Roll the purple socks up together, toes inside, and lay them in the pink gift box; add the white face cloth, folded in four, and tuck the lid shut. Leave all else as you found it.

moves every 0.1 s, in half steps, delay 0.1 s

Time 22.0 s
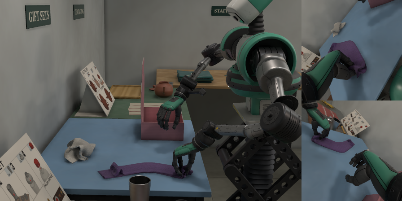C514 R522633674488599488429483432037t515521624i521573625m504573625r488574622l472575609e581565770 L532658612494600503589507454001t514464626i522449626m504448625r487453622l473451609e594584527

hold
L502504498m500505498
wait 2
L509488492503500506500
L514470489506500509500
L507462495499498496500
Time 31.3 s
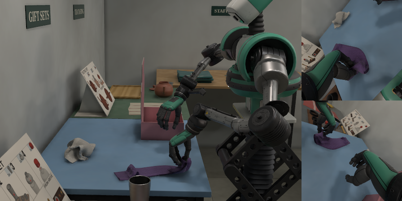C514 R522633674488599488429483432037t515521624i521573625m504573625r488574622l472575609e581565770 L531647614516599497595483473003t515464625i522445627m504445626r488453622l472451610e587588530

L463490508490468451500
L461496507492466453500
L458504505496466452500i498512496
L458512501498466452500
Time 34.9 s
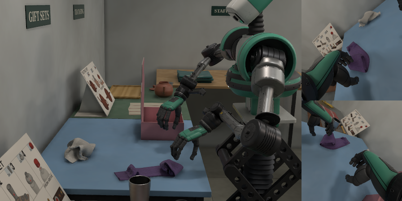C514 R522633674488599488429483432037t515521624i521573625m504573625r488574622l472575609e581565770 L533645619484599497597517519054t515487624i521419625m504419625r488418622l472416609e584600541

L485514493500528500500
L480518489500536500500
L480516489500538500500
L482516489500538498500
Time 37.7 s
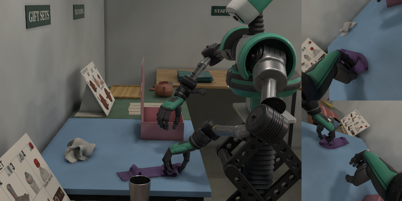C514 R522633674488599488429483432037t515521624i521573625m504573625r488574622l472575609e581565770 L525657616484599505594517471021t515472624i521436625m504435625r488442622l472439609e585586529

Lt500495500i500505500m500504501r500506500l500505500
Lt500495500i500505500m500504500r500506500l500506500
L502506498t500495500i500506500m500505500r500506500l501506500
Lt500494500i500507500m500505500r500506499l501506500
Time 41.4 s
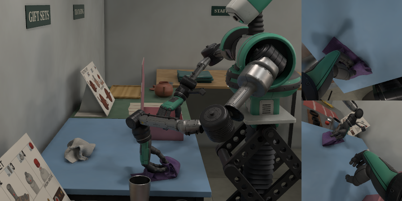C514 R522633674488599488429483432037t515521624i521573625m504573625r488574622l472575609e581565770 L514652614584552516551415510008t514464625i521442626m504441625r488446622l472444609e554594556

L498492498t500509499i500492499l500492500
L491492497t500501500i500500499m500501500r500501499l500497500
L475490494499500504500t500504500i500497500m500497500r500496500l501494500
L460488493498500511500t500507500i500494500m500493500r500492500l501490500
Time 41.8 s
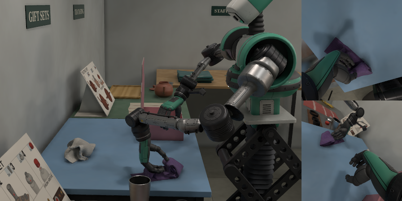C514 R522633674488599488429483432037t515521624i521573625m504573625r488574622l472575609e581565770 L513650613583553516552415511022t515472624i521434625m504435625r487435622l472434609e553593556

L456484491497500521500
L466478494495500529500
L481468495493500540500
L498460500490502548500
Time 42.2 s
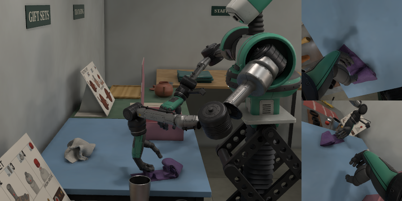C514 R522633674488599488429483432037t515521624i521573625m504573625r488574622l472575609e581565770 L505647612574566514564425513037t515479624i521428625m504427625r487427622l473425609e552591555

L517462503491502554500
L534468506490502559500t500503500i500497500m500497500r500497500l500497500
L554480509490504559500t500508500i500491500m500491500r500491500l500492500e551486442
L571492514492506558500t500510500i500490500m500490500r500490500
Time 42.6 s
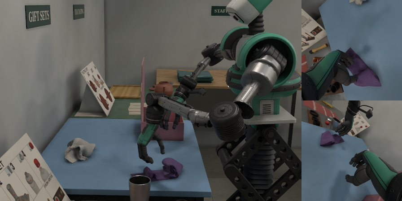C514 R522633674488599488429483432037t515521624i521573625m504573625r488574622l472575609e581565770 L507641612543590508588456517040t515481624i521426625m504426625r487425622l473423610e559589545

L590508517492508558500l500494500
L601516519492508558500l500496500
L607520518492508558500
L600520517493508554500
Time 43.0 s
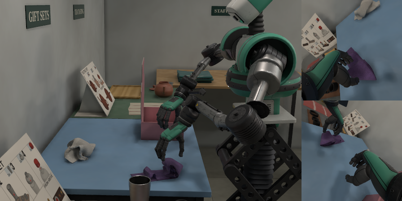C514 R522633674488599488429483432037t515521624i521573625m504573625r488574622l472575609e581565770 L523643615504600500599496514057t515489624i521417625m504417625r487416622l473414610e571589536

L567514513496506535500
L528506507498502514500
hold
L498502498
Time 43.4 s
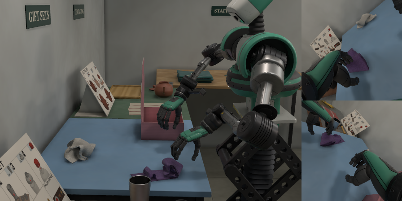C514 R522633674488599488429483432037t515521624i521573625m504573625r488574622l472575609e581565770 L534645617483598498598517512058t515490624i521417625m504417625r487416622l473414610e580593536

hold
L491506495500504500500
L476514488500510500500
L464522482500512500500
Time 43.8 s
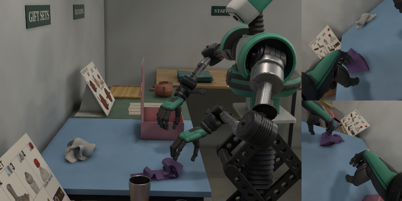C514 R522633674488599488429483432037t515521624i521573625m504573625r488574622l472575609e581565770 L532646617483599498598517510058t515490624i521417625m504417625r487416622l473414610e580593536

L465528484500510500500
L474534488500506500500
L485538495500504500500
L494532499
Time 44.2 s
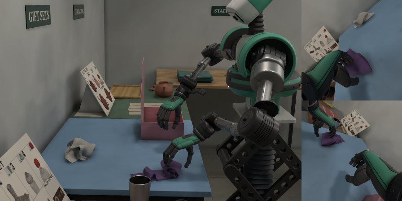C514 R522633674488599488429483432037t515521624i521573625m504573625r488574622l472575609e581565770 L526652614483599499599517504058t515490624i521417625m504417625r487416622l473414610e580590533

L498518500
L498508500
L500502500
Lt500494500i500506500m500505500r500505500l500504500
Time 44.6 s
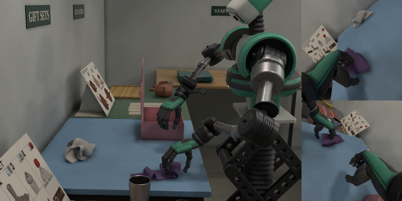C514 R522633674488599488429483432037t515521624i521573625m504573625r488574622l472575609e581565770 L525655614483599499598517503058t515490624i521417625m504417625r487416622l473414610e580591534

hold
Lt500494500m500505500r500505500
Lt500496500i500505500m500505500r500505500l500503500
Lt500496500m500505500r500505500l500503500
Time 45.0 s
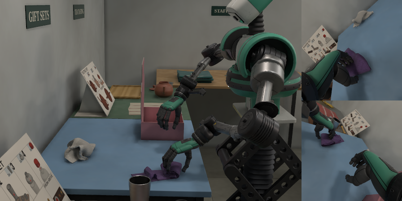C514 R522633674488599488429483432037t515521624i521573625m504573625r488574622l472575609e581565770 L525655614483598499598517503047t515484624i521422625m504422625r487421622l473418610e580591534

Li500505500m500505500r500505500l500503500
Lt500497500i500504500m500505500r500505500l500503500
Lt500497500i500504500m500505500r500505500l500503500
Lt500497500i500504500m500505500r500505500l500503500
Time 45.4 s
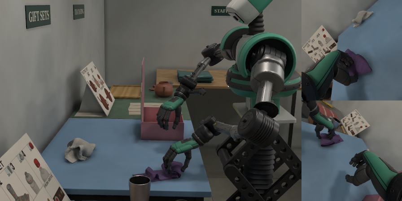C514 R522633674488599488429483432037t515521624i521573625m504573625r488574622l472575609e581565770 L525655614483598499598517503039t515480624i521426625m504427625r487427622l473422610e580591534

L502504500t500496500i500504500m500505500r500506500l500503500
Li500504500m500505500r500506500l500503500
Lt500496500i500504500m500505500r500506500l500503500
Lt500496500i500504500m500505500r500506500l500504500
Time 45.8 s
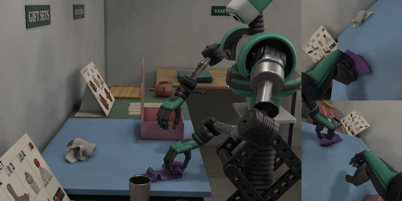C514 R522633674488599488429483432037t515521624i521573625m504573625r488574622l472575609e581565770 L525655614483598499598518503031t515477624i521430625m504432625r487434622l473426610e580591534

Lt500496500i500504500m500505500r500506500
Lt500496500i500505500m500505500r500506499l500504500
Lt499495500i500505500m500506500r500507499l500505500
Lt499495500i500505500m500506500r500506500l500505500
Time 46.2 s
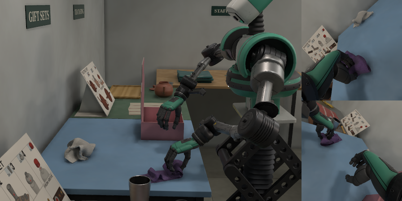C514 R522633674488599488429483432037t515521624i521573625m504573625r488574622l472575609e581565770 L525655614482598499598518503023t516473625i521434625m504436626r487440622l473430610e580591534

Lt499495500i500506500m500506500r500505500l500506500
Lt500494500i500506500m500506500r500506500l500506500
Lt500493499i500507499m500507499r500507499l500506500
Lt500492499i500508499m500501499r500507499l500506500
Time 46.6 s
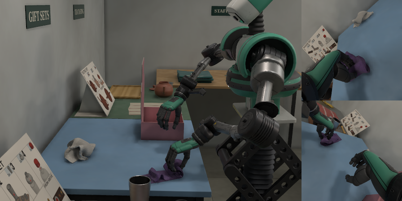C514 R522633674488599488429483432037t515521624i521573625m504573625r488574622l472575609e581565770 L525655614482598499598518503016t515470625i521438626m504441627r487447622l472438610e580591534

Lt500496499i500508499l500506500
L502504500t500494499i500503499m500503499r501499499l500506499
Lt501489497i499506498m501506499
Lt501483495i499508497m501507498
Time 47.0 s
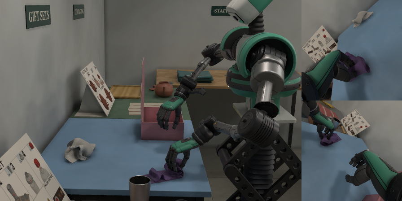C514 R522633674488599488429483432037t515521624i521573625m504573625r488574622l472575609e581565770 L525655614482598499598518503013t515469625i521440626m504442626r487449622l472445609e580591534

Lt501482494i499510496r500501500
Li500509497l500501500
Lm500507498
L502504500
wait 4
L531486501499500496500
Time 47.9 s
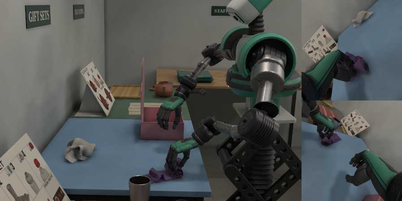C514 R522633674488599488429483432037t515521624i521573625m504573625r488574622l472575609e581565770 L525655614483598499598517503008t515465624i521442626m504443626r487449622l472447609e580591534

L555468501501498492500
L545460500502494477500
L512460498503490461500i499508497
L484464499503486449500t501485495
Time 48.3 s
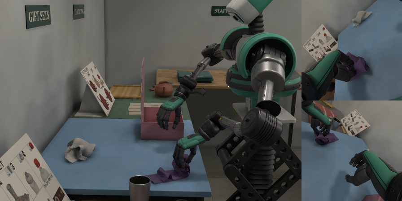C514 R522633674488599488429483432037t515521624i521573625m504573625r488574622l472575609e581565770 L533650614489599500599511505007t515465624i521442625m504443626r487449622l472447609e581589532

L471468499504484442500
L465478496506484442500
L461484495508482442500e451494521
L458496493511482443500
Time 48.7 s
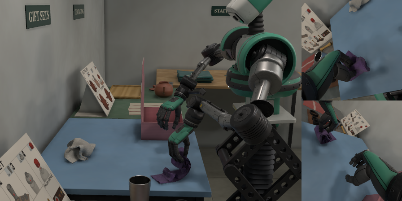C514 R522633674488599488429483432037t515521624i521573625m504573625r488574622l472575609e581565770 L530644614525597504596474514007t515465624i521443625m504444626r487449622l472447609e573588535

L454504492512480443500
L453518488515480445500
L453530486515480445500
L456544483517480446500
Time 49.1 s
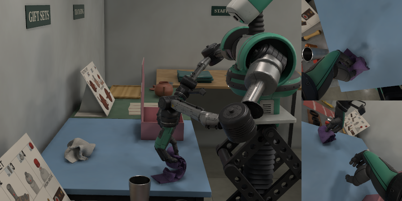C514 R522633674488599488429483432037t515521624i521573625m504573625r488574622l472575609e581565770 L522644612559579517576438522006t515464624i521443625m504444626r487449622l472447609e565589540

L460548482516482451500
L473532486511488468500t501491497i500503499m500502498r500497500l500497501
L486508492t500501500i500496500m500495499r500491500l500492501
L495494497t500507500i500492500m500491499r500487500l500488500
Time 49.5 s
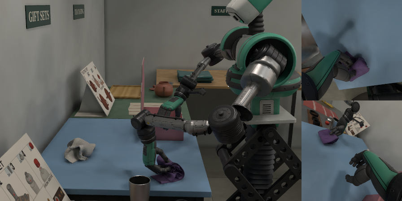C514 R522633674488599488429483432037t515521624i521573625m504573625r488574622l472575609e581565770 L515651610578553532549415520006t515464624i521443625m504444626r487449622l472447609e558593549

L497492496t500508500i500492500m500491499r500491500
L497494496t500508500i500494500m500494500r500492500l500493500
L493492495t500503500i500498500m500498500r500496500l501496500
L478490492499500504500t500506500i500495500m500495500r500492500l501492500
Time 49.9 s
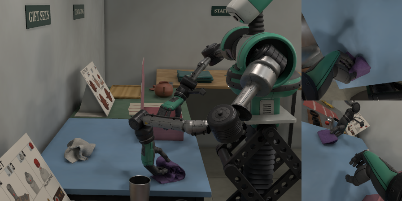C514 R522633674488599488429483432037t515521624i521573625m504573625r488574622l472575609e581565770 L514650609578553533548415521022t515472624i521434625m504434625r487436622l472435609e558592549

L463488484496500511500t500506500i500493500m500493500r500492500l500491500
L458484483491500520500l500493500
L467478487488500526500
L483468493486500537500
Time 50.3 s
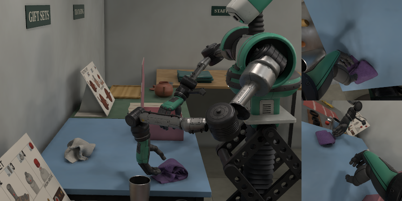C514 R522633674488599488429483432037t515521624i521573625m504573625r488574622l472575609e581565770 L508648607575559531554419523035t515478624i521428625m504428625r487427622l472425609e556590549

R502500498 L498460498482502546500
R507500491 L508456499481504552500
R513498480500504500500t500497500i500503500m500503500r500503500l500503500 L512456498483508552500
R524498461502506500500t500491500i500508500m500509500r500508500l501507500 L512456490486516549500
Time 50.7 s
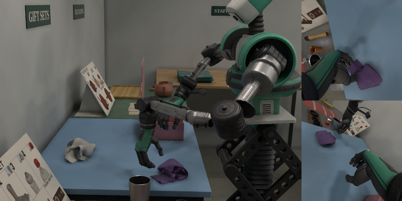C514 R522633673488599488429483432037t515521624i521573625m504573625r488574622l472575609e581566770 L506641605554581522575442531037t515479624i521427625m504427625r487427622l473425609e560587542

R533500444502510500500t500486500i500513500m500514500r500513500l500514500 L511458482488526549500
R540500424500512500500t500483500i500516500m500517500r500516500l500515498 L511462472492534546500
R544498413500516500500t500482500i500517500m500517500r500517500l500514496e444572449 L512464463493538542500
R539500406500518500500t500482499i500517499m500517500r500514499l500513494e435582428 L511468456496542537500
